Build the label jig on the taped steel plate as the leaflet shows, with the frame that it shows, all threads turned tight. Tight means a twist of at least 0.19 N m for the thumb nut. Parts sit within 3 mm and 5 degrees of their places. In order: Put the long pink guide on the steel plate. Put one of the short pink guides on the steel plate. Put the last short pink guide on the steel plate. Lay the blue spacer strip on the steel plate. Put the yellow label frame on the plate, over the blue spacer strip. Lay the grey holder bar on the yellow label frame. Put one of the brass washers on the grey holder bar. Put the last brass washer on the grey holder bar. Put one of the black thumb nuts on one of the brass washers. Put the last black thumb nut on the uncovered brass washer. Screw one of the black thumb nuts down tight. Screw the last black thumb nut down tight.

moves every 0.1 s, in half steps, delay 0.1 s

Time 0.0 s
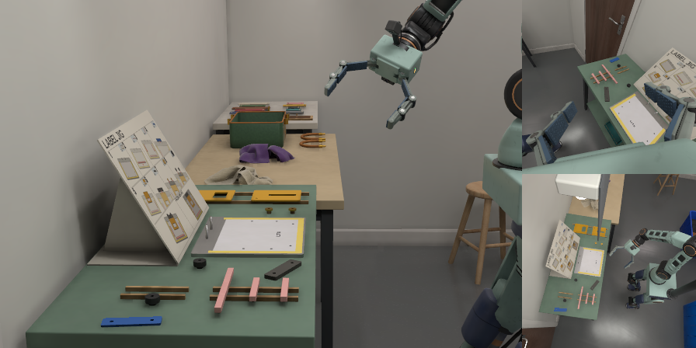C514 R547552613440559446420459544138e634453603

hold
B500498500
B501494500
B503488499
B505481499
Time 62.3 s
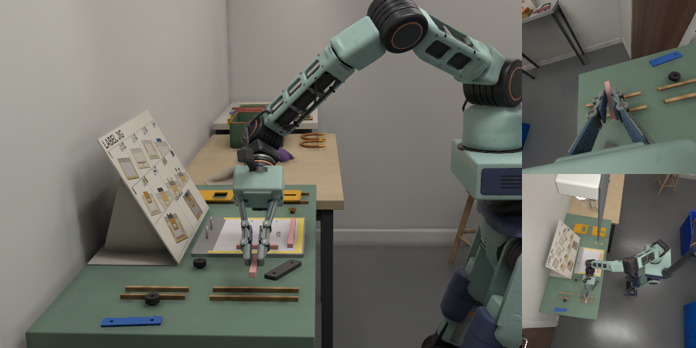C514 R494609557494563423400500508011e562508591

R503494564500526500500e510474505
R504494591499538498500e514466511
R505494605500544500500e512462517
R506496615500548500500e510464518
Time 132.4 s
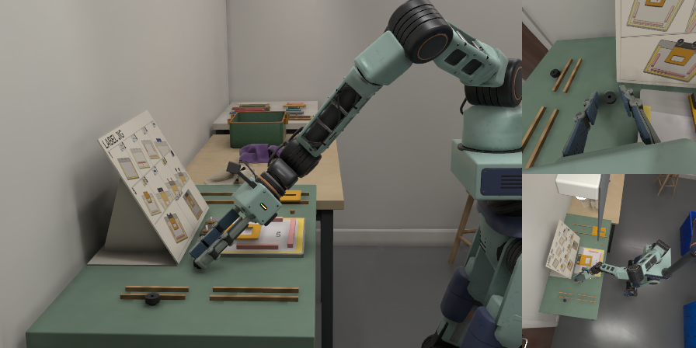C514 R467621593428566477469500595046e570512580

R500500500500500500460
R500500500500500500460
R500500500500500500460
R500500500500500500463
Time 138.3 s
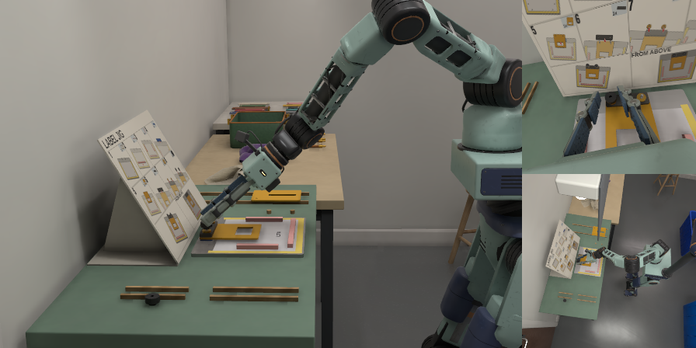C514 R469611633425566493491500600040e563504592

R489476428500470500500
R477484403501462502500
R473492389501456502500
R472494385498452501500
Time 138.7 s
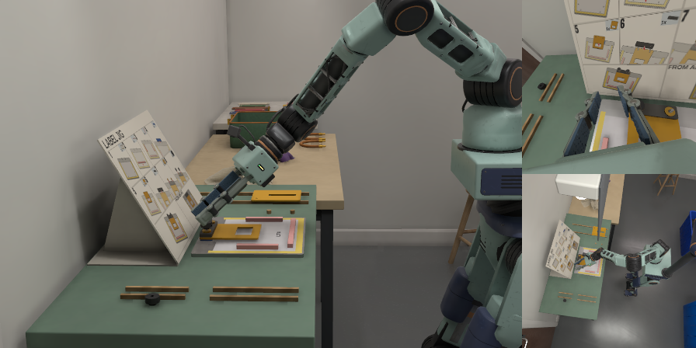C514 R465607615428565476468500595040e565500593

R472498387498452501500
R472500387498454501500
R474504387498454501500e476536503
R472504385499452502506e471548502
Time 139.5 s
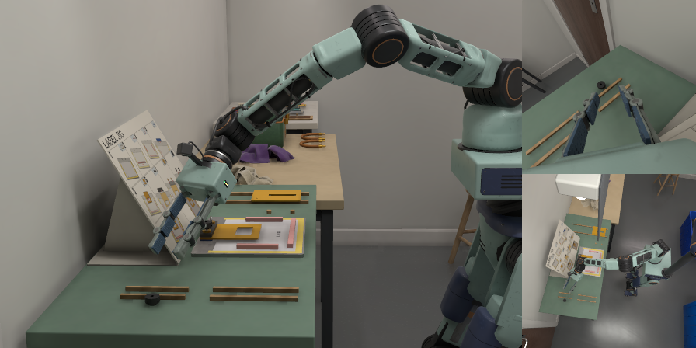C514 R453608566461564434414500551046e555515596

R484510427498470501500
R492506454496482501500
R496502480
hold
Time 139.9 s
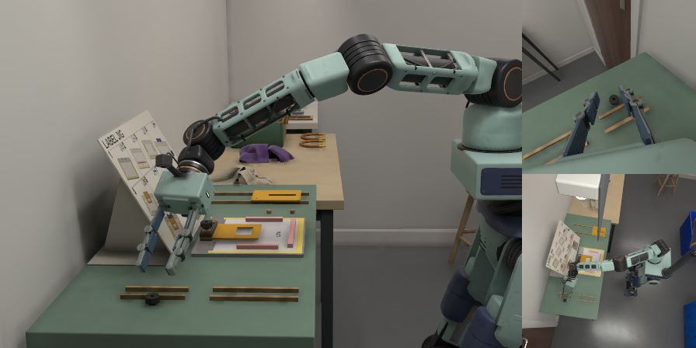C514 R450610552475563427406501533046e548528601

R498498501501500502500
hold
R500500500
R500502500
R498510501
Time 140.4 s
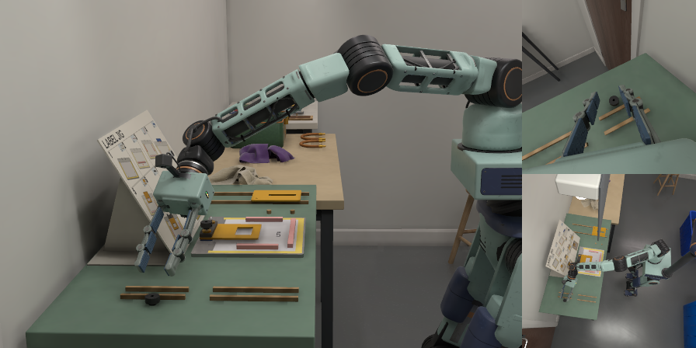C514 R450610552474563427406500533046e548529601

R496520499
R493530498
R494536493
R495536491
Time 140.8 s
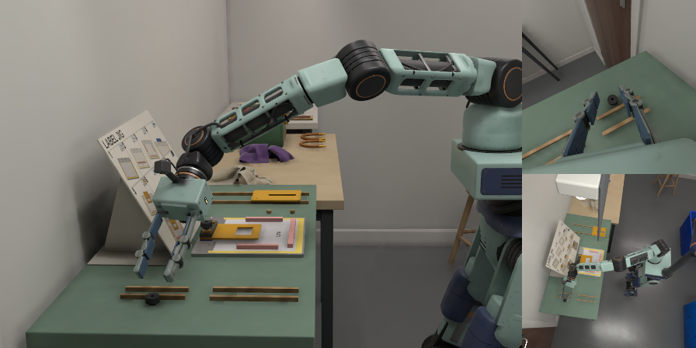C514 R449613552474563427406500533046e547532602

R495530491
R496522493
R499516496
R499506498
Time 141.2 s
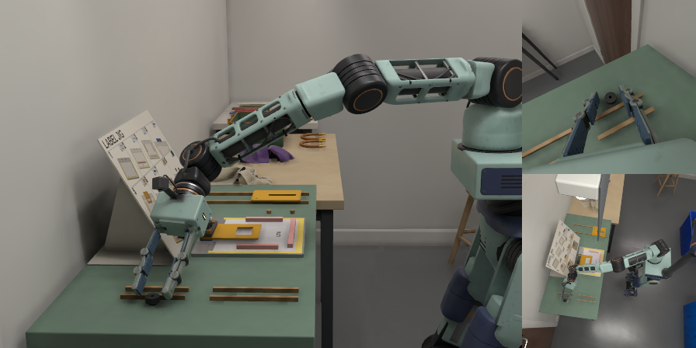C514 R448620550474563427406500533046e546538603

hold
R500500500500500500460
R500500500500500500460
R500500500500500500460
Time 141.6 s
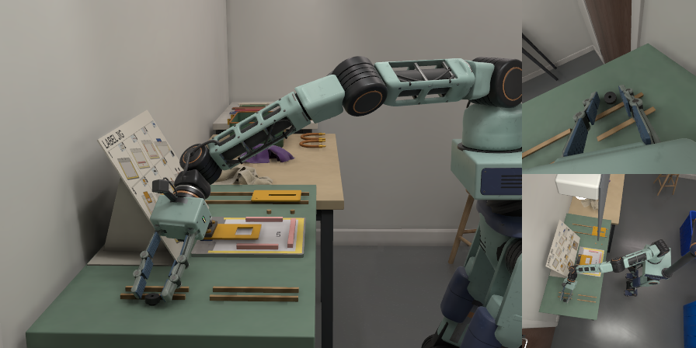C514 R448621550474563427406500533043e546539603

R500500500500500500467
hold
hold
R500498500
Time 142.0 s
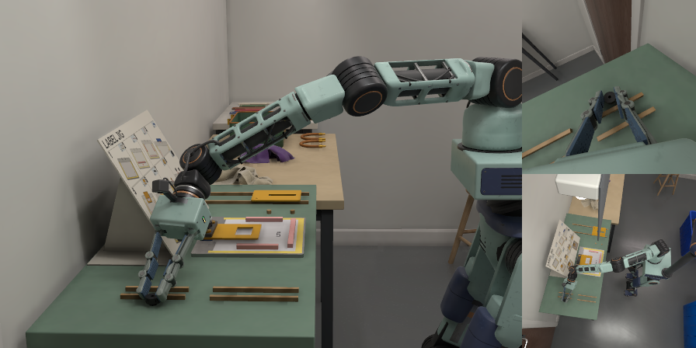C514 R448621550474563427406500533025e546539603

R500490500
R500478500
R500464500
R500454500
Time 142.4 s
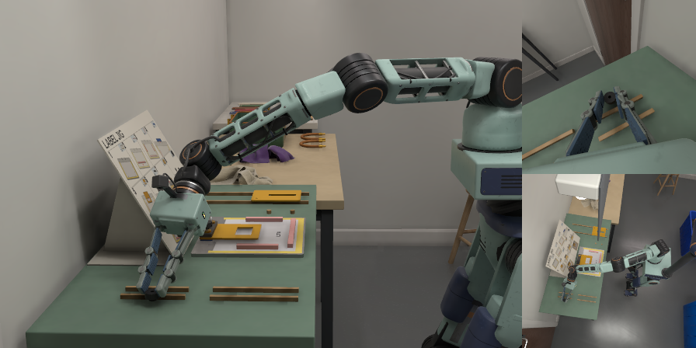C514 R448618550474563427406500533025e546537603

R500460500
R500470500
R499484498
R499494498
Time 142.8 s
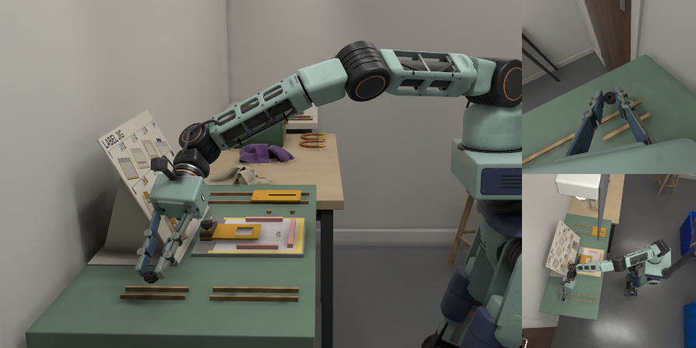C514 R448610550474563427406500533025e547532602

hold
hold
R502500512500504500500
R505496530500510500500
R510490555500518500500e520452482
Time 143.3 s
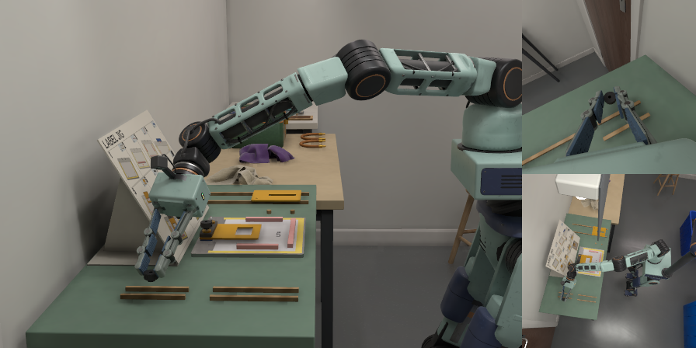C514 R448610551473563427406500534025e547530601

R516488581500526500500
R521488596500532500500
R521488604501534498500
R522488606501534498500
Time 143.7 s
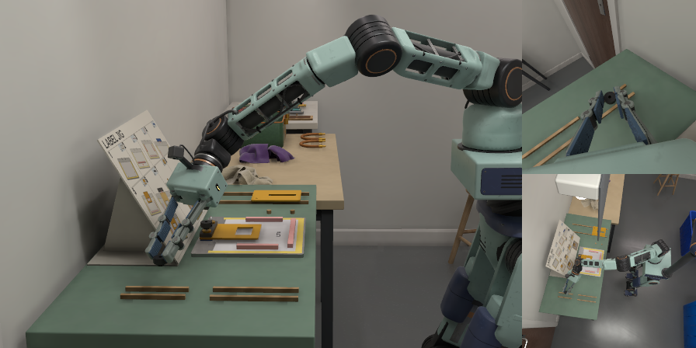C514 R452608567460562433414500551025e552517598

R520488609502536499500e523452499
R520492609500536500500e521460500
R522494606500534500500e516466504
R520496609500534500500e512472505
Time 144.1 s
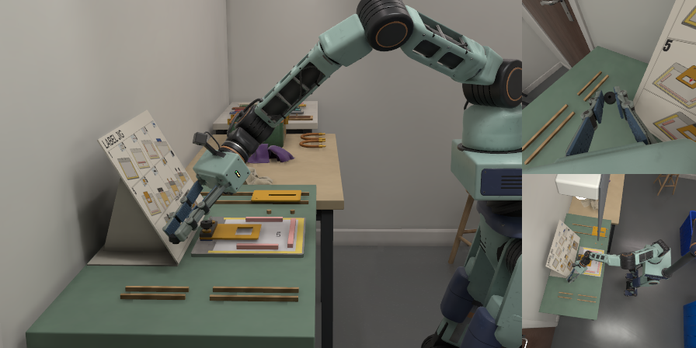C514 R457605590444563446431500572025e557506598

R520498609501536498500
R522500608501536498500
R522502608500536500500
R522504606500536500500
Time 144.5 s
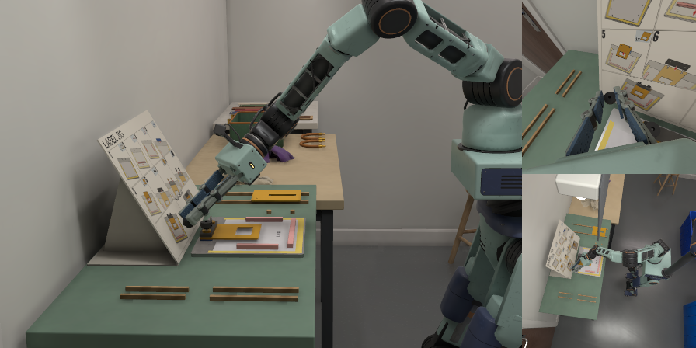C514 R462605613432563463452500588025e560500600

R522506608500536500500
R521506604500534500500
R521510598502532499500
R519514582502528499500
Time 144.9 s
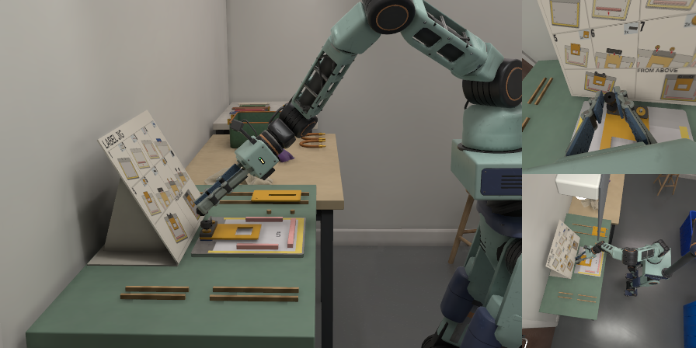C514 R466606636424563481477501597025e559499602

R512516559500520500500
R505516532500512500500
R503514511
hold
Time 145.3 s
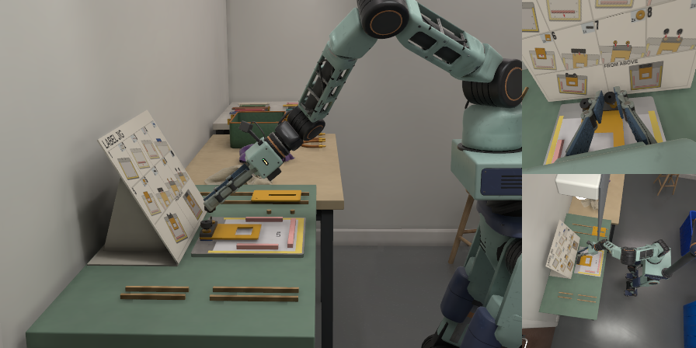C514 R469609650423563494492500600025e557502603

R500502500
hold
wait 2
R499502498
R499508498
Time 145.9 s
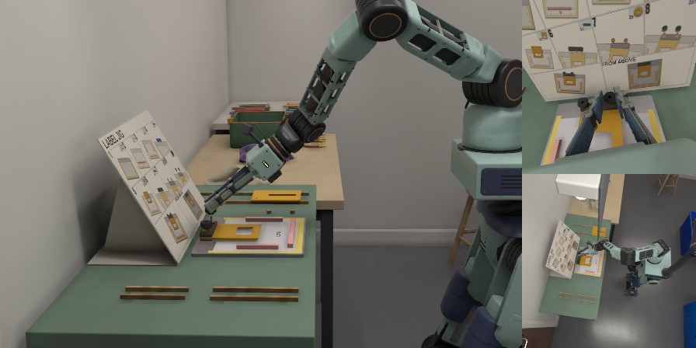C514 R469610650422563494493500600025e556503603

R499510498
R500510500
R500510500
R500510500
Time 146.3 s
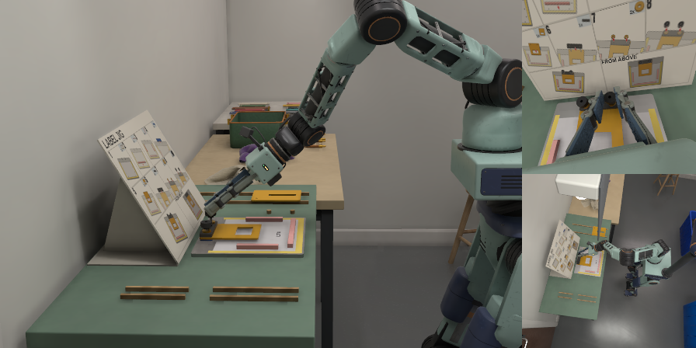C514 R469612650422563494492500600025e556504603

R500510500
R500510500
hold
hold
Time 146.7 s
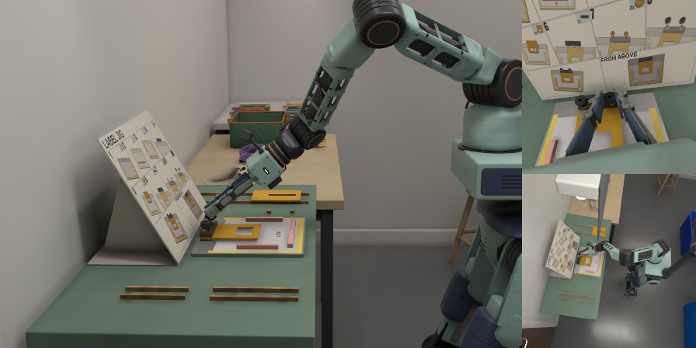C514 R469613650422562494492500600025e555506602

R500504500499502498515
R500502500
R500500500
hold
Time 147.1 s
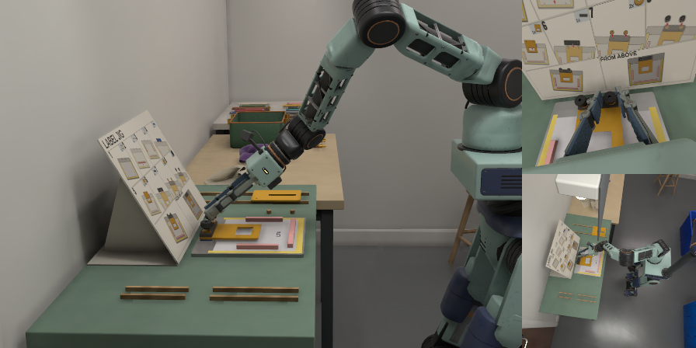C514 R469614650423563495493500600037e555506602

hold
hold
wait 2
R500500500502500493500
R498502499501500483500
